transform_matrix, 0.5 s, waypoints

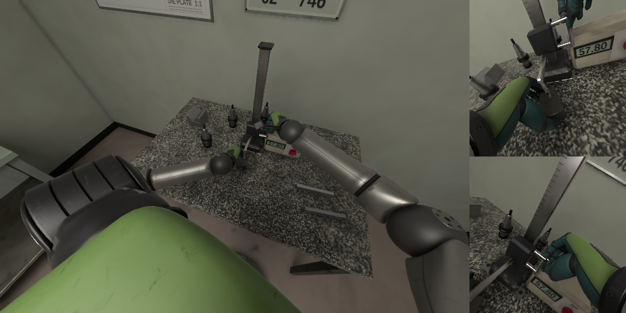R 593 278 151, 17 33 -93, 79 52 33, 4, tips 17 38 123, 21 61 125, 4 53 124, -12 54 122, -28 56 109. L 450 313 25, 29 -14 -95, -76 -64 -14, 60, tips 16 -12 125, 21 -87 125, 4 -87 125, -12 -80 122, -27 -81 109. Camera 105 48 644, 45 40 -80, 66 -75 0
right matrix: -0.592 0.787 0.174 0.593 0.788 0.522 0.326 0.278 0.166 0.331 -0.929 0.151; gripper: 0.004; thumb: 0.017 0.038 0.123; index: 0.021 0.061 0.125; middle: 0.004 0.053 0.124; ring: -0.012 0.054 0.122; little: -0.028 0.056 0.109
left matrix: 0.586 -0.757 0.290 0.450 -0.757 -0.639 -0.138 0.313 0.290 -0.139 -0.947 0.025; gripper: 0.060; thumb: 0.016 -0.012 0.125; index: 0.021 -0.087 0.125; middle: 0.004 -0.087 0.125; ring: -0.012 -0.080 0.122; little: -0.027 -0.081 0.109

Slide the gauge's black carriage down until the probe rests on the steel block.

right matrix: -0.596 0.784 0.175 0.594 0.786 0.524 0.329 0.281 0.166 0.334 -0.928 0.140; gripper: 0.000; thumb: 0.014 0.062 0.112; index: 0.020 0.046 0.119; middle: 0.005 0.051 0.123; ring: -0.012 0.053 0.122
left matrix: 0.584 -0.758 0.291 0.449 -0.758 -0.638 -0.137 0.312 0.290 -0.140 -0.947 0.024; gripper: 0.046; thumb: 0.015 -0.021 0.123; index: 0.021 -0.079 0.125; middle: 0.005 -0.080 0.124
